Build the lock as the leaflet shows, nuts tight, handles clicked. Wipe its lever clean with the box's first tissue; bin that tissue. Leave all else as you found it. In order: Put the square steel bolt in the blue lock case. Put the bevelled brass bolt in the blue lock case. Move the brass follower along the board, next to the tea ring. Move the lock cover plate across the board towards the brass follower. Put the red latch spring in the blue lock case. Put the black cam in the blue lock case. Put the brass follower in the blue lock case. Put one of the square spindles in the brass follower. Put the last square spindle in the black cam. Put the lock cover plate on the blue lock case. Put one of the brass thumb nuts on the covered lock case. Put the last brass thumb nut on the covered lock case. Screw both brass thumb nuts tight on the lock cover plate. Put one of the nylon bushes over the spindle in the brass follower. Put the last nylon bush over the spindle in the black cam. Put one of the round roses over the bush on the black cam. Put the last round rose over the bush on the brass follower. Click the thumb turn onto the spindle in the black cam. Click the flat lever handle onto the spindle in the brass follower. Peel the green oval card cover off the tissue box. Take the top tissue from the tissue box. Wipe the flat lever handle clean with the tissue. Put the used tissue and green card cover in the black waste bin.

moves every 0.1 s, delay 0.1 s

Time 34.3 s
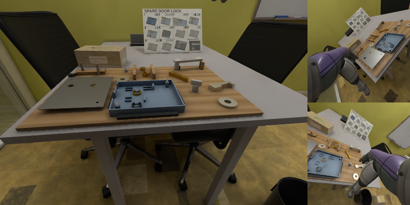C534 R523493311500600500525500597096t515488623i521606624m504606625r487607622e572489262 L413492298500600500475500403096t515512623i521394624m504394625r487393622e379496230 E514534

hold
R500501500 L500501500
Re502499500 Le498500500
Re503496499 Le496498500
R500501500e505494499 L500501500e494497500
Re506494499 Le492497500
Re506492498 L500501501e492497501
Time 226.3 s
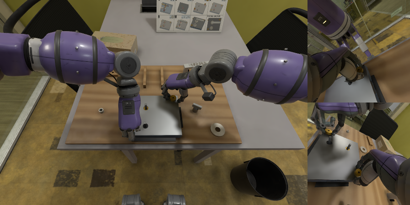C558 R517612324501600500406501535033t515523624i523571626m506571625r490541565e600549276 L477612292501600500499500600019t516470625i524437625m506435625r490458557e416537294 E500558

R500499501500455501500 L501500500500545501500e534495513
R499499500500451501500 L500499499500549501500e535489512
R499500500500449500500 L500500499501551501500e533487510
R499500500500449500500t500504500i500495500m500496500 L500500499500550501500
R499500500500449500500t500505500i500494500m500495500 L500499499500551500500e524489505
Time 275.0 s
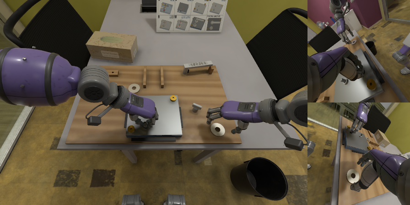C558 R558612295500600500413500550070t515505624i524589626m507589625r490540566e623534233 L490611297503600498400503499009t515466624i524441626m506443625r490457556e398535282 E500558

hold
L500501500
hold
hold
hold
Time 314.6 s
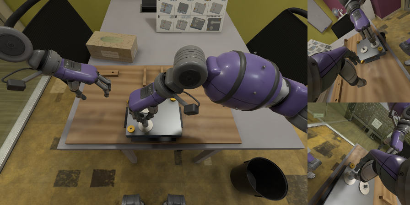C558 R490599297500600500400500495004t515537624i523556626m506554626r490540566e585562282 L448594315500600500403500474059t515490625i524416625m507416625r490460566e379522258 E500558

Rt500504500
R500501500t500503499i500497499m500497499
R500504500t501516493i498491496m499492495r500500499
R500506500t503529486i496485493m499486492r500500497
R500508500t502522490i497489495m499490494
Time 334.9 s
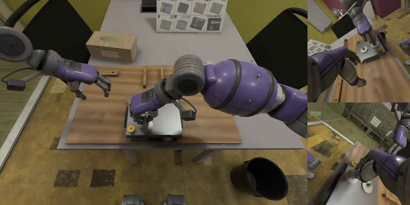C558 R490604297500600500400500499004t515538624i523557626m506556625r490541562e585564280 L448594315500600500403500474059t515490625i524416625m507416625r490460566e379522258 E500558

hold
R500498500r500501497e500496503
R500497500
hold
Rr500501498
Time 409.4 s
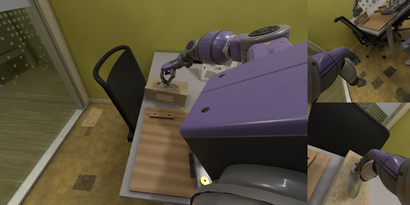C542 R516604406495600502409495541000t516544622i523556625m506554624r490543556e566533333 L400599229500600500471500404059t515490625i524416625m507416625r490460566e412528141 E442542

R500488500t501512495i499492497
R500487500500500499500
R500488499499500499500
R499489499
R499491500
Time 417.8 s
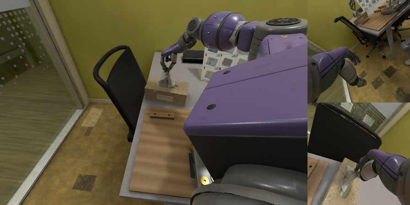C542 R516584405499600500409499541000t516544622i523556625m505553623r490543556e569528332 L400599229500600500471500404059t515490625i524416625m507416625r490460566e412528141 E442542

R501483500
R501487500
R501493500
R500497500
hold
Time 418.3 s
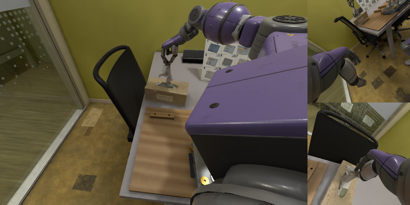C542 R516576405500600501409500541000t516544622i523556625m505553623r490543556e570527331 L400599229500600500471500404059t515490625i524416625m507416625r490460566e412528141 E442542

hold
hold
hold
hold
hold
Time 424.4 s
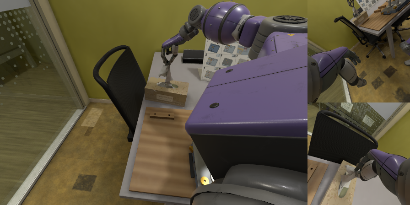C542 R516576405500600500409500541000t516544622i523556625m505553623r490543556e570527331 L400599229500600500471500404059t515490625i524416625m507416625r490460566e412528141 E442542

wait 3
R501494500 L499497495500499500500
R501487499 L497494489500497500500
R502480498 L494491482500495500500
R503475498 L492488476500494500500
R503472499 L492487474500493500500
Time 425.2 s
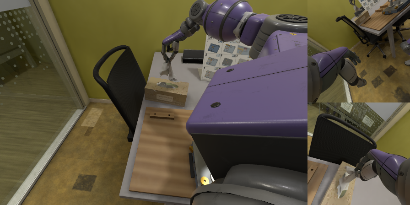C542 R517571405500600500409500541000t516544622i523556625m505553623r490543556e570526331 L399597225500600500475500403059t515490625i524416625m507416625r490460566e415528136 E442542

R502472498 L492487473500493500500
R500474495 L492487474500493500500
R497476490499499500500 L492487473499493500500
R491481481500498500500 L491486473499493500500
R484488471500497500500e514495490 L491486474500492500500
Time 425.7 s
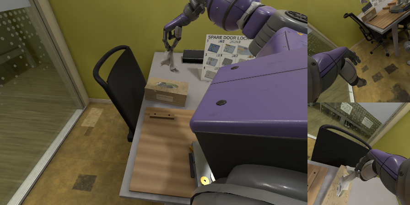C542 R517556402500600500408500540000t516544622i523556625m505553623r490543556e570525331 L394589210500600500488500401059t515490625i524416625m507416625r490460566e426531124 E442542

R479495463500496500500 L492486474500492500500
R476498459500495500500 L492487473500493500500
R475500458499495500500 L491487473500493500500
R475501458499495500500 L491487474499493499500
R475501459499495500500 L492487474499493499500
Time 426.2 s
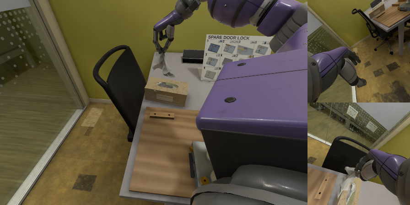C542 R506552382500600501406500533000t516544622i523556625m505553623r490543556e578521325 L390582195500600501503501400059t515490625i524416625m507416625r490460566e437534116 E442542

R475501459499495500500 L492487475500493500500e513508494
R475500458500495501500 L494489480500495501500e510507495
R475500457500495501500 L496493487500497500500e505504498
R476500459499495500500 L498498494
R475501458499495500500
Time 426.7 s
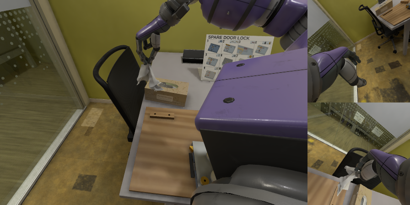C542 R492553359500600501403500524000t516544622i523556625m505553623r490543556e580519322 L386576183500600500513500401059t515490625i524416625m507416625r490460566e443537113 E442542

R475501459499495500500 L500500500
R475500458500495500500
R477500461500495501500
R479500465499496501500
R485500474499497500500
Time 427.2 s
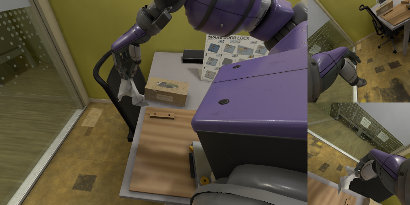C542 R479553336500600501401500515000t516544622i523556625m505553623r490543556e575522327 L386575183500600500513500401059t515490625i524416625m507416625r490460566e443537113 E442542

R491500485
R496500493
R498500498
hold
hold
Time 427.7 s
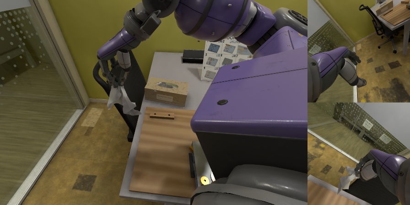C542 R474553328500600500401500513000t516544622i523556625m505553623r490543556e569525331 L386575183500600500513500401059t515490625i524416625m507416625r490460566e443537113 E442542

hold
hold
hold
hold
hold
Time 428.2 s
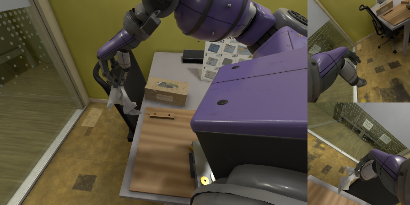C542 R474553328500600500401500513000t516544622i523556625m505553623r490543556e569525331 L386575183500600500513500401059t515490625i524416625m507416625r490460566e443537113 E442542

hold
hold
hold
hold
hold
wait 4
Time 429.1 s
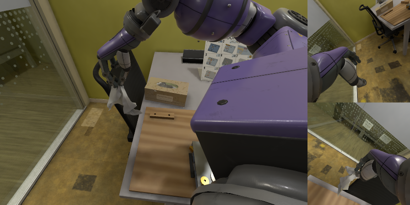C542 R474553328500600500401500513000t516544622i523556625m505553623r490543556e569525331 L386575183500600500513500401059t515490625i524416625m507416625r490460566e443537113 E442542

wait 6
B498498495
B495496486
B492493475
B489490466
B486488457
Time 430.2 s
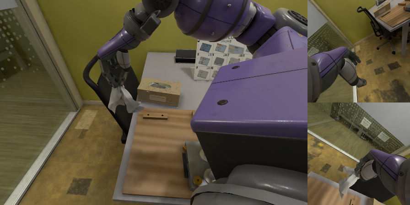C542 R474553328500600500401500513000t516544622i523556625m505553623r490543556e567525332 L386576183500600500513500401059t515490625i524416625m507416625r490460566e443537112 E442542

B483486449
B481484441
B479482436
B477481430
B474479425
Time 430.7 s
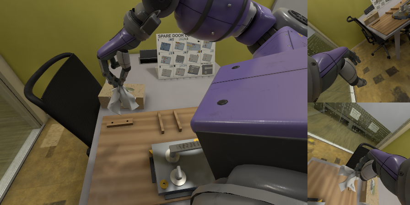C542 R474553328500600500401500513000t516544622i523556625m505552623r490543556e564525332 L386576183501600500513500401059t515490625i524416625m507416625r490460566e444537111 E442542

B474479424
B474479422
B474479421
B473479422
R501500500 B474479424
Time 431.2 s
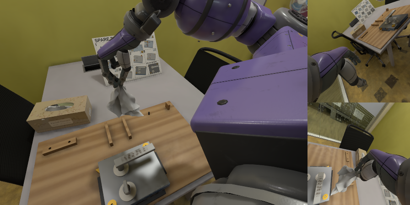C542 R474553328500600500401500513000t516544622i523556625m505552623r490543556e564525332 L386576183501600500513500401059t515490625i524416625m507416625r490460566e444537110 E442542

B476481429
L499501499500499500500 B478482433
B480483439
B482485447
B485488456
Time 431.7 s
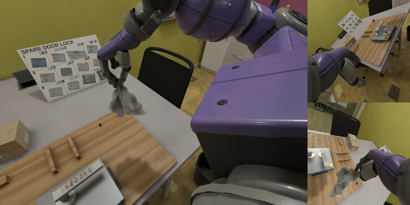C542 R474553328500600500401500513000t516544622i523556625m505552623r490543556e566525332 L386576183501600500514500401059t515490625i524416625m507416625r490460566e443537111 E442542

B488490463
B491492471
B495494482
B498497492
hold
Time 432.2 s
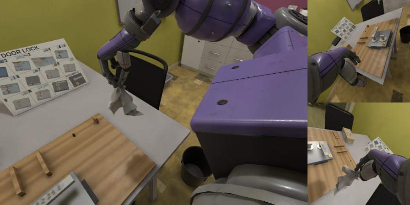C542 R474553328500600500401500513000t516544622i523556625m505552623r490543556e569525331 L386575183500600500514500401059t515490625i524416625m507416625r490460566e442537113 E442542

hold
L500500500
hold
hold
hold
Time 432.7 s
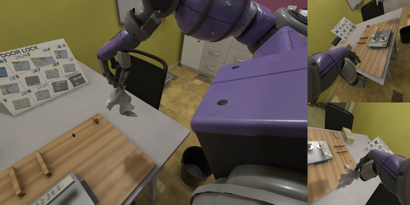C542 R474553328500600500401500513000t516544622i523556625m505552623r490543556e569525331 L386575183500600500514500401059t515490625i524416625m507416625r490460566e443537113 E442542

hold
hold
hold
hold
E512504
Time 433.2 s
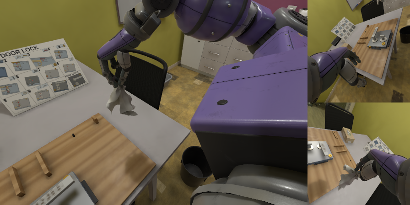C542 R474553328500600500401500513000t516544622i523556625m505552623r490543556e569525331 L386576183500600500514500401059t515490625i524416625m507416625r490460566e443537113 E442542

E538511
E572520
E605529
E628535
E638538
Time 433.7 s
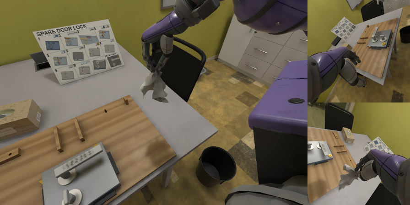C547 R507551332500600500410500544000t516544622i523556625m505552623r490543556e599523304 L378573222500600500482500402059t515490625i524416625m507416625r490460566e409535138 E461547

E634537
E616532
E586523
E550514
hold
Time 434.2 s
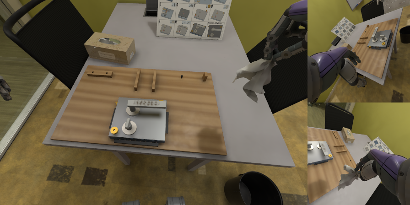C557 R567547308500600500454500589000t516544622i523556625m505552623r490543556e624519232 L397570297500600500427500432059t515490625i524416625m507416625r490460566e373531211 E497557

hold
hold
hold
hold
hold
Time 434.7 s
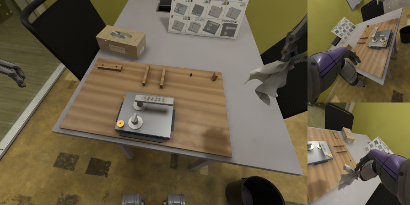C558 R571547305500600500458500591000t516544622i523556625m505552623r490543556e624519226 L401570302500600500424500435059t515490625i524416625m507416625r490460566e372531217 E500558

hold
hold
hold
hold
hold
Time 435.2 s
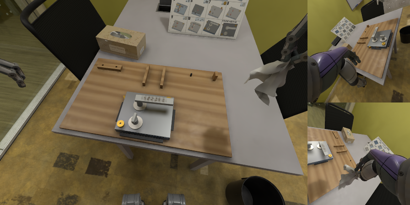C558 R571547305500600500458500591000t516544622i523556625m505552623r490543556e624519226 L401570302500600500424500435059t515490625i524416625m507416625r490460566e372531217 E500558

hold
hold
hold
hold
hold
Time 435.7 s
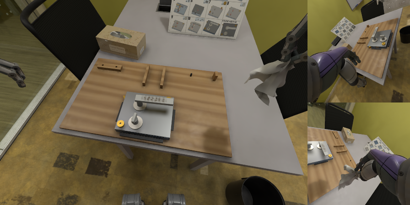C558 R571547305500600500458500591000t516544622i523556625m505552623r490543556e624519226 L401570302500600500424500435059t515490625i524416625m507416625r490460566e372531217 E500558

hold
hold
hold
hold
hold
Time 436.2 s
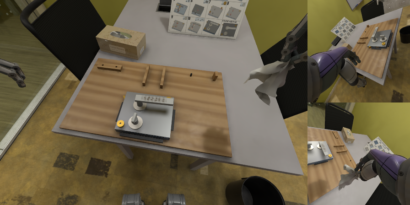C558 R571547305500600500458500591000t516544622i523556625m505552623r490543556e624519226 L401570302500600500424500435059t515490625i524416625m507416625r490460566e372531217 E500558

hold
hold
hold
hold
hold
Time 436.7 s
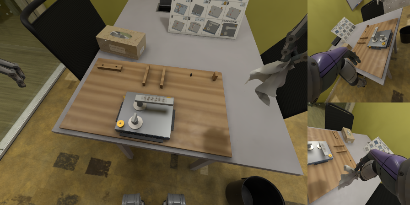C558 R571547305500600500458500591000t516544622i523556625m505552623r490543556e624519226 L401570302500600500424500435059t515490625i524416625m507416625r490460566e372531217 E500558

hold
hold
hold
hold
hold
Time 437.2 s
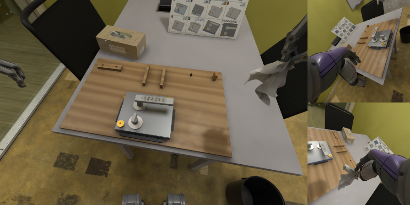C558 R571547305500600500458500591000t516544622i523556625m505552623r490543556e624519226 L401570302500600500424500435059t515490625i524416625m507416625r490460566e372531217 E500558

hold
hold
hold
hold
hold
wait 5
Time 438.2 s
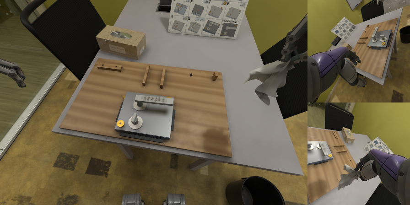C558 R571547305500600500458500591000t516544622i523556625m505552623r490543556e624519226 L401570302500600500424500435059t515490625i524416625m507416625r490460566e372531217 E500558

hold
hold
hold
hold
hold
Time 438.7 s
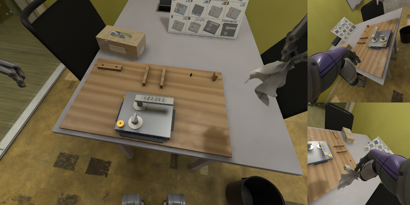C558 R571547305500600500458500591000t516544622i523556625m505552623r490543556e624519226 L401570302500600500424500435059t515490625i524416625m507416625r490460566e372531217 E500558

hold
hold
hold
R494501501500498500500
R485503502500496500500
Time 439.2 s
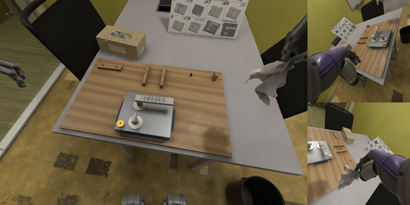C558 R571547305500600500458500591000t516544622i523556625m505552623r490543556e624519226 L401570302500600500424500435059t515490625i524416625m507416625r490460566e372531217 E500558

R472505504500492500500
R461507506500488500500
R452509507500486500500
R446509508500485500500
R445509508500484500500e476525558
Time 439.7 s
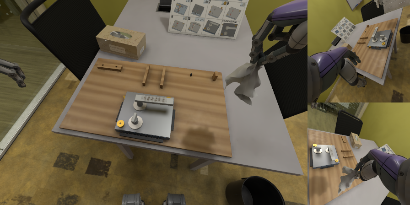C558 R553550308500600500443500582000t516544622i523556625m505552623r490543556e621530245 L401570302500600500424500435059t515490625i524416625m507416625r490460566e372531217 E500558

R445510508500484500500e471519554
R443510508500483500500e467517551
R444510508500483500500
R444510507500484501500
R444510507501484501500
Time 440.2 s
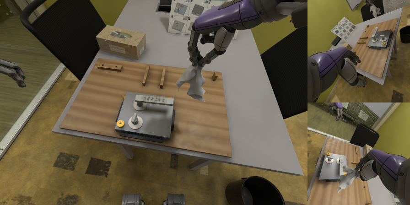C558 R523556312501600499420501560000t516544622i523556625m505552623r490543556e604541275 L401570302500600500424500435059t515490625i524416625m507416625r490460566e372531217 E500558

R445510508501484501500
R445509508500484500500
R445509508500484500500
R445511508501484501500
R450516507501485501500
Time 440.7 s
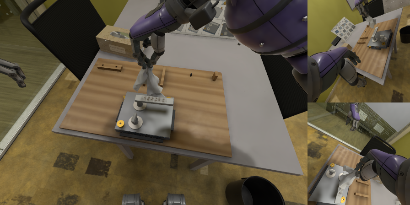C558 R492561316501600499406501533000t516544622i523556625m505553623r490543556e578546293 L401570302500600500424500435059t515490625i524416625m507416625r490460566e372531217 E500558

R458522506500487501500
R473529504500492501500
R487535502501496501500
R497539501e502518493
R501539500
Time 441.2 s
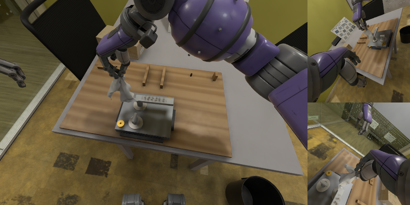C558 R472575319500600500401500513000t516545622i523556625m505553623r490543556e562552296 L401570302500600500424500435059t515490625i524416625m507416625r490460566e372531217 E500558

R503538500
R505535500
R511525501
R518516501
R522508502
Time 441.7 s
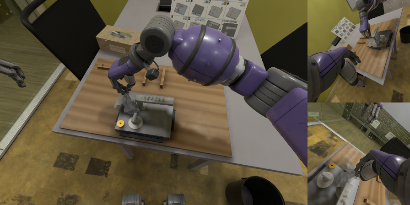C558 R475594319500600500401500513000t516545622i523556625m505553623r490543556e566561291 L401570302500600500424500435059t515490625i524416625m507416625r490460566e372531217 E500558

R522505502
R520504501
R516504501
R511505500
R507505499
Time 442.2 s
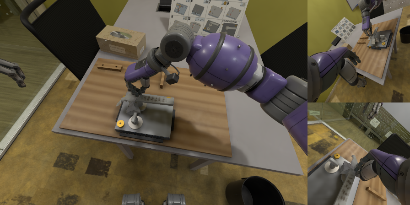C558 R486597320500600500401500513000t516545622i523556625m505553623r490543556e575563287 L401570302500600500424500435059t515490625i524416625m507416625r490460566e372531217 E500558

hold
R502503500
hold
hold
hold
hold
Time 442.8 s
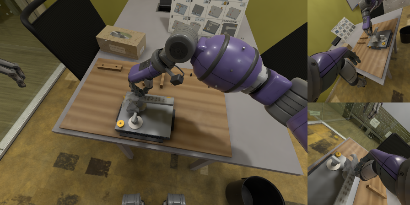C558 R487598320499600500401499513000t516545622i523556625m505553623r490543556e577563286 L401570302500600500424500435059t515490625i524416625m507416625r490460566e372531217 E500558

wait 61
R507503499
R514503498
R523503497
R528503496
R531503495e525494487
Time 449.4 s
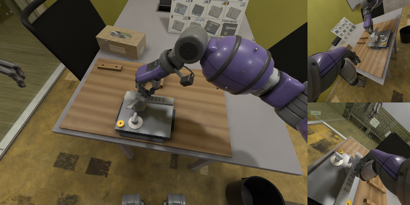C558 R495598319499600501401499513000t516545622i523556625m505553623r490543556e581563284 L401570302500600500424500435059t515490625i524416625m507416625r490460566e372531217 E500558

R531503496499500499500
R531503496
R529503495
R517503494
R501503493
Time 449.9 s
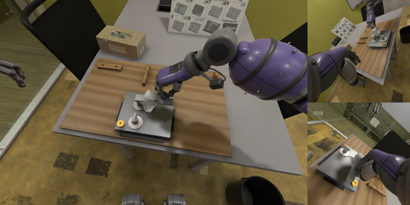C558 R510598316499600500401499513000t516545622i523556625m505553623r490543556e594560276 L401569302500600500424500435059t515490625i524416625m507416625r490460566e372531217 E500558

R486503496
R475503500
R469503503
R468503505
R468503504
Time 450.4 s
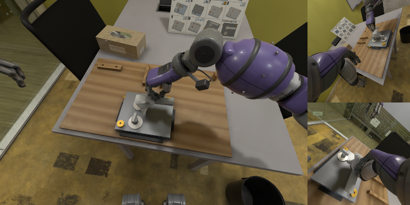C558 R500598316500600500401500513000t516544622i523556625m505553623r490543556e589561279 L401569302500600500424500435059t515490625i524416625m507416625r490460566e372531217 E500558

R470503504
R476503503
R483503502
R490503501
hold
